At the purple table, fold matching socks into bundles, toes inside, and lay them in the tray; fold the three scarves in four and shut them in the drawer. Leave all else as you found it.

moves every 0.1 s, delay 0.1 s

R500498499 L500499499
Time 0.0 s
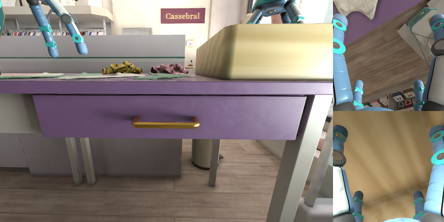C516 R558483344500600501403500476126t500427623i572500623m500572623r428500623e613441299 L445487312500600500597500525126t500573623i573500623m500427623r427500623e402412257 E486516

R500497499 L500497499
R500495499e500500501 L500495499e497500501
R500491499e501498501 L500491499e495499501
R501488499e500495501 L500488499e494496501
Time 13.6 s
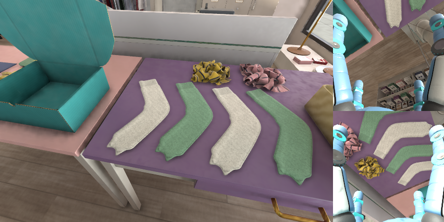C545 R585475333500600501400500500126t500427623i572500623m500572623r428500623e621449280 L467480329500600499600500501126t500573623i573500623m500427623r427500623e404428287 E500545

B504478471
B502476478
R499497498 B500475481
B499473486
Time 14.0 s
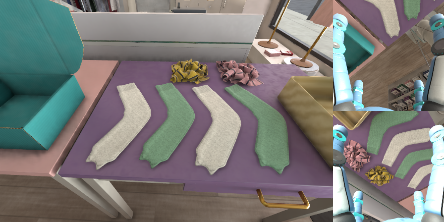C545 R585475333500600501400500500126t500427623i572500623m500572623r428500623e622449278 L467480329500600499600500501126t500573623i573500623m500427623r427500623e405427288 E500545

L499498498 B499473485
B498472489
R500499499 B501471496
B512471494
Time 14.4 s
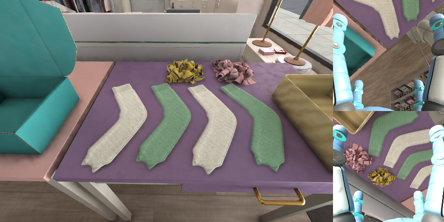C545 R584475333500600501400500500126t500427623i572500623m500572623r428500623e622449278 L467480329500600499600500501126t500573623i573500623m500427623r427500623e405427289 E500545

B527471507
B537472518
R497502508 B539473521
B530474522
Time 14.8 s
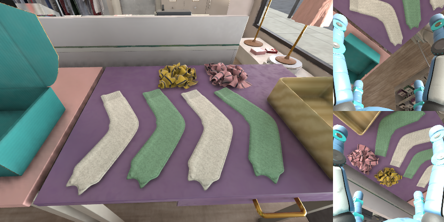C545 R585476333500600501400500500126t500427623i572500623m500572623r428500623e623449275 L467480329500600499600500501126t500573623i573500623m500427623r427500623e405427287 E500545

L500496492 B516473523
hold
L498494490
hold
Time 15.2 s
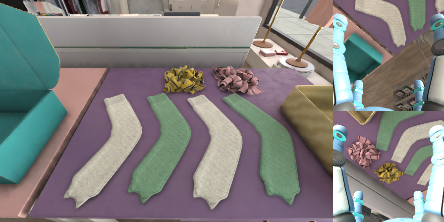C545 R584475332500600501400500500126t500427623i572500623m500572623r428500623e623449277 L466479328500600500600500501126t500573623i573500623m500427623r427500623e405427289 E500545

hold
hold
R500498498 L500499499
hold
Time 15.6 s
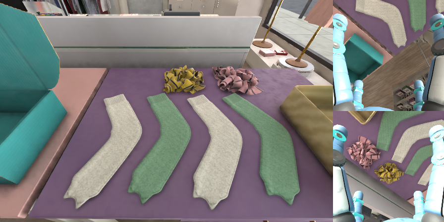C545 R584476333500600500400500500126t500427623i572500623m500572623r428500623e622449277 L467480329500600499600500501126t500573623i573500623m500427623r427500623e405427288 E500545

hold
hold
R500500502 L500500502 B500500500
Li503500499r497500499
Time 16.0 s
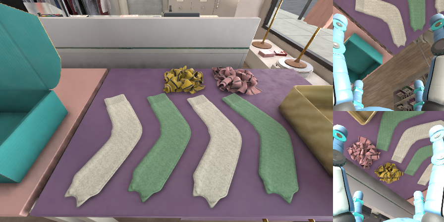C545 R584475333500600501400500500126t500427623i572500623m500572623r428500623e622449277 L467480329500600499600500501126t500573623i573500623m500427623r427500623e405427289 E500545

Li511500495r489500495
Li514500492r486500492
Li518500488r482500488
hold
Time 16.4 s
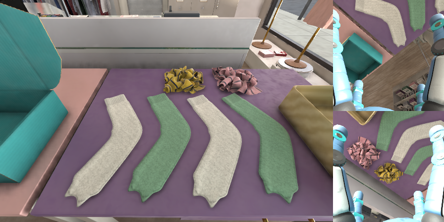C545 R584475333500600501400500500126t500427623i572500623m500572623r428500623e623449278 L467480329500600499600500501126t500573623i583500618m500427623r417500618e405427290 E500545

Li510500493r490500493
hold
Li503500498r497500498
L501500499500501500500t500497500m500503500
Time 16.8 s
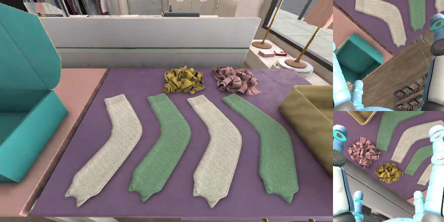C545 R584475333500600501400500500126t500427623i572500623m500572623r428500623e623449278 L467480329500600499600500501126t500573623i596500609m500427623r404500609e405427290 E500545

L507509496500506500500t500488500m500512500
L514520491500513500500t500488500m500512500
L517525488500516500500t500490500m500511500
L518526489500516500500t500493500m500504500
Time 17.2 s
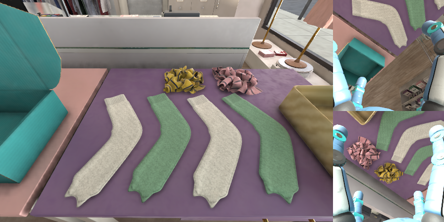C545 R584475333500600501400500500126t500427623i572500623m500572623r428500623e623449278 L471486327500600499599500488109t500561623i596500609m500439624r404500609e407430291 E500545

L518526489500516500500m500504500
L518526489500516500500t500501501m500508501
L517525489500516500500t500504500m500501500
L517525489501516500500t500501500m500503500
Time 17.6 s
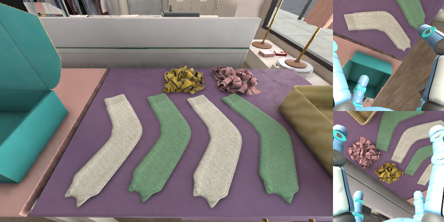C545 R584475333500600501400500500126t500427623i572500623m500572623r428500623e623449278 L479498322500600499593500464099t500558624i596500609m500445624r404500609e411436295 E500545

L518526489501516500500t500488500i499500501m500516500r501500501
L517525489500516500500t500497500i500500499m500501500r500500499e514513506
L517525489500516500500t500500499m500496499e515511505
L517525489500516500500i502500498r498500498
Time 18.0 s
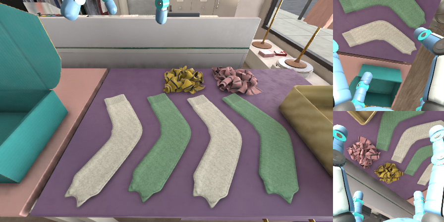C545 R584475333500600501400500500126t500427623i572500623m500572623r428500623e623449278 L486510318500600500581500442088t500553624i595500610m500452624r405500610e417442298 E500545

L518526488500516500500
L518525489500516500500
L518526489500516500500
L517526489500516500500m500499500
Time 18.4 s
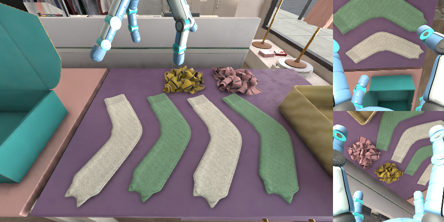C545 R584475333500600501400500500126t500427623i572500623m500572623r428500623e623449278 L494522313499600500564500423098t500556623i595500610m500445623r405500610e424449300 E500545

L517525489500516500500
L517524489500515500500
L511515492500510499500
hold
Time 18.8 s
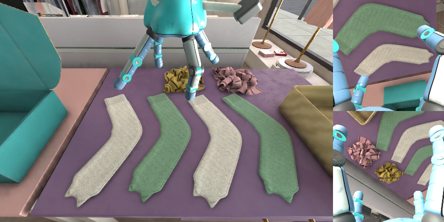C545 R584475333500600501400500500126t500427623i572500623m500572623r428500623e623449278 L502533308499600499545500411099t500556623i595500610m500444623r405500610e432457301 E500545

L499499499501501500500
hold
L501499499
R500502499e499508502 L501502499e499510500
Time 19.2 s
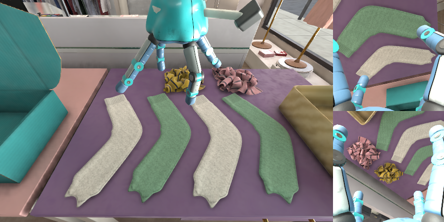C545 R584475333500600501400500500126t500427623i572500623m500572623r428500623e623449278 L502534308500600500543500410099t500556623i595500610m500444623r405500610e433458301 E500545

R500509499e499519503 L500509500e496525501
R500517499e499528504 L499517500e494538501
R500523500e499530503 L500523499e495542500
R500524499e500527501 L500524499e497541499
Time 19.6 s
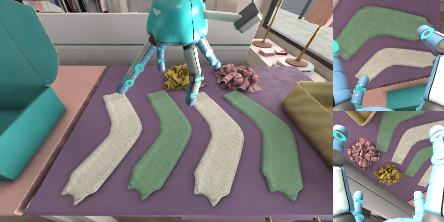C545 R584476333500600501400500500126t500427623i572500623m500572623r428500623e622451279 L502535308500600500544500410099t500556623i595500610m500444623r405500610e432462301 E500545

R500520498e501522500 L500520499e498534499
R500515498e500517500 L500516499e498527499
R500515499e500517500 L500515499e498527500
R500518499e500520500 L499518499e498532499
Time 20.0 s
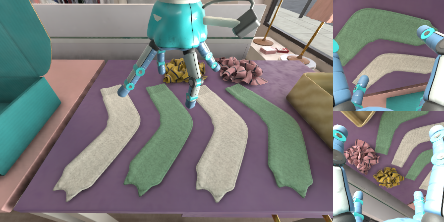C545 R584477333500600501400500500126t500427623i572500623m500572623r428500623e622453279 L502536308500600500543500410099t500556623i595500610m500444623r405500610e431469301 E500545

R500518499e500520500 L500518499e498532499
R500517499e500519501 L500517499e499533499
R500514499e499519501 L500515499e499534499
R500506499e499511501 L500507499e500526498
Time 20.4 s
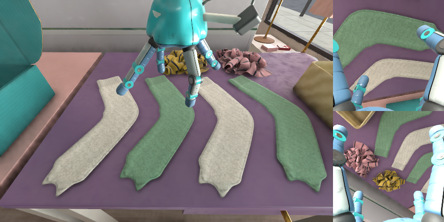C545 R584476333500600501400500500126t500427623i572500623m500572623r428500623e622452279 L502535308500600500543500410099t500556623i595500610m500444623r405500610e430474300 E500545

Le500514498
hold
hold
hold
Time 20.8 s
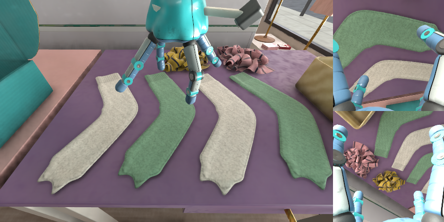C545 R584475333500600501400500500126t500427623i572500623m500572623r428500623e622452280 L502533308500600500543500410099t500556623i595500610m500444623r405500610e430479300 E500545

hold
E493507
E478520
E466530
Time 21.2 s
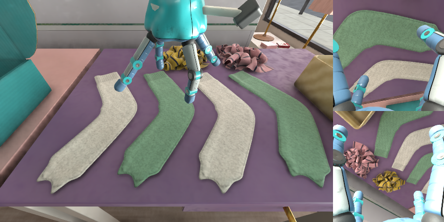C546 R583475335500600501400500498126t500427623i572500623m500572623r428500623e621452282 L501533308500600500545500411099t500556623i595500610m500444623r405500610e429479299 E499546

E469527
hold
hold
hold
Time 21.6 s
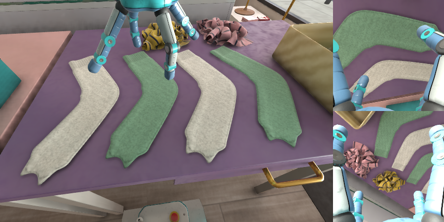C552 R570473346500600501401500487126t500427623i572500623m500572623r428500623e615450298 L492531310500600500555500417099t500556623i595500610m500444623r405500610e421477292 E492552

hold
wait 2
L509505493500507500500t500498500i501500499m500502500r499500499
L519512486500514500500t500490500m500510500
L522515484500516500500t500488500m500512500
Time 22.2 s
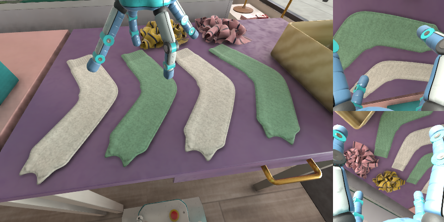C552 R570473346500600501401500486126t500427623i572500623m500572623r428500623e614450298 L493532309500600500552500414098t500556623i595500610m500444623r405500610e422477291 E492552

L522515484500517500500m500512500
L522515484500517500500t500495500i502500498m500511500r498500498
L522514484500517500500t500497500m500505500
L522514484500517500500t500496500m500505500
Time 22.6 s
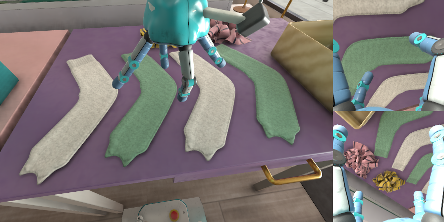C552 R570473346500600501401500486126t500427623i572500623m500572623r428500623e614450298 L503540302500600500529500404074t500544623i594500610m500457623r406500610e431481291 E492552

L522514484500517500500t500496500
L521514485500516500500t500495500
L521515485500515500500t500496499i502500498m500507499r498500498
L515518488500509500500t500498500m500501500
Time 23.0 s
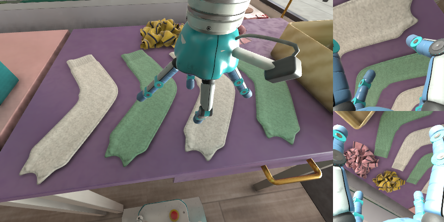C552 R570473346500600501401500486126t500427623i572500623m500572623r428500623e614450298 L512546296500600500503500400065t500540623i594500611m500462623r406500611e440484289 E492552

L509522492i503500497r497500497
L507524495
L506522496
L504513496
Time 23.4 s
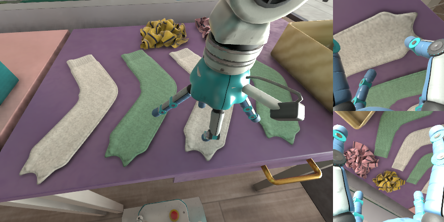C552 R570473346500600501401500486126t500427623i572500623m500572623r428500623e614450298 L517556292500600500495500400061t500538623i594500611m500463623r406500611e446489286 E492552

hold
hold
hold
L500498500500501500500
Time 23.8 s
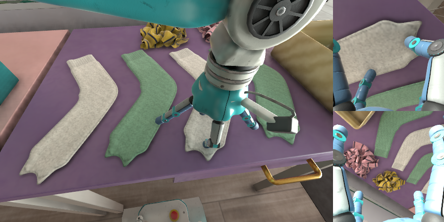C552 R570473346500600501401500486126t500427623i572500623m500572623r428500623e614450298 L518560291500600500495500400061t500538623i594500611m500463623r406500611e447491285 E492552

hold
L500501500
L500506499
L500506499
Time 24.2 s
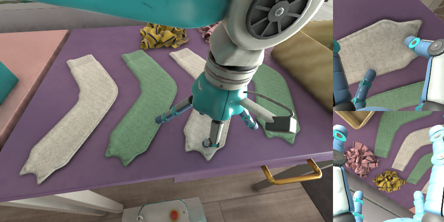C552 R570473346500600501401500486126t500427623i572500623m500572623r428500623e614450298 L518560291500600500494500400061t500538623i594500611m500463623r406500611e447491285 E492552

L500502499
hold
hold
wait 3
L500498499
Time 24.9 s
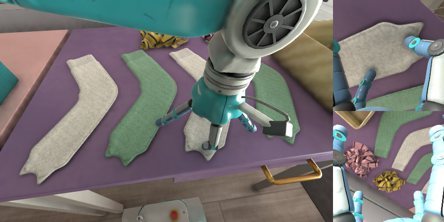C552 R570473346500600501401500486126t500427623i572500623m500572623r428500623e614450298 L518562291500600500494500400061t500538623i594500611m500463623r406500611e448492285 E492552

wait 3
L500499500
L500500500
L500500499
hold
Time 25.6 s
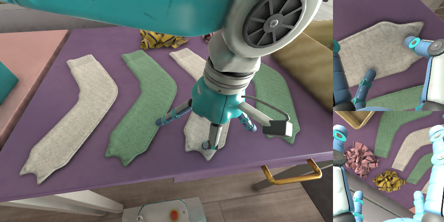C552 R570473346500600501401500486126t500427623i572500623m500572623r428500623e614450298 L518562291500600500494500400061t500538623i594500611m500463623r406500611e448492285 E492552

hold
hold
L500500499
L500501499
hold
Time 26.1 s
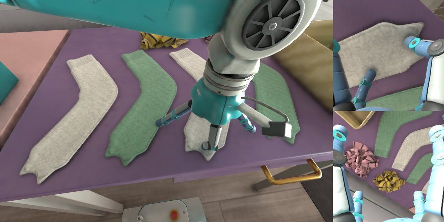C552 R570473346500600501401500486126t500427623i572500623m500572623r428500623e614450298 L518562291500600500494500400061t500538623i594500611m500463623r406500611e448493285 E492552

hold
hold
L500500500
hold
L500500499
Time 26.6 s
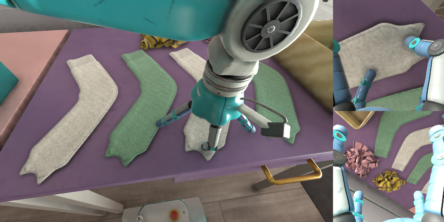C552 R570473346500600501401500486126t500427623i572500623m500572623r428500623e614450298 L518563291500600500494500400061t500538623i594500611m500463623r406500611e448493285 E492552

Lm500499500
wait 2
L500500499
L500501499
hold
Lm500499501
Lt500501500
hold
Lt500496500i503500498m500503500r497500498
Lm500505500
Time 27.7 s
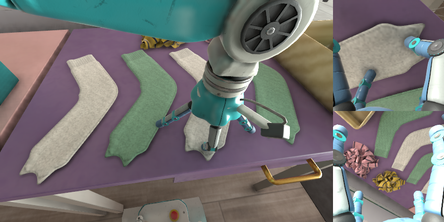C552 R570473346500600501401500486126t500427623i572500623m500572623r428500623e614450298 L518563291500600500494500400061t500537623i594500611m500463623r406500611e448493285 E492552

Lt500495500
Lt500495500m500505500
Lm500505500
Lt500496500
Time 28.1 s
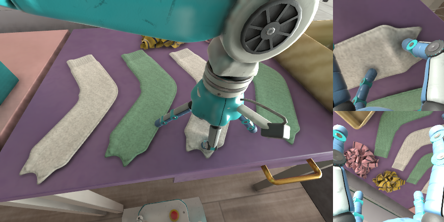C552 R570473346500600501401500486126t500427623i572500623m500572623r428500623e614450298 L518563291500600500494500400054t500533623i596500609m500466623r404500609e448493285 E492552

Lt500496500m500505500
Lt500496500
Lt500496500m500504500
Lt500496500m500504500
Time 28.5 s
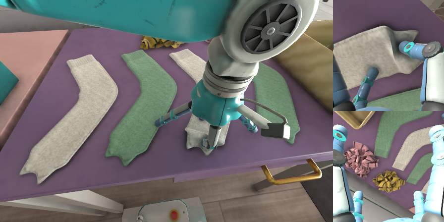C552 R570473346500600501401500486126t500427623i572500623m500572623r428500623e614450298 L518563291500600500494500400045t500528623i596500609m500470623r404500609e448493285 E492552

Lt500496500m500504500
Lt500496500m500504500
Lt500496500m500504500
Lt500496501m500504501
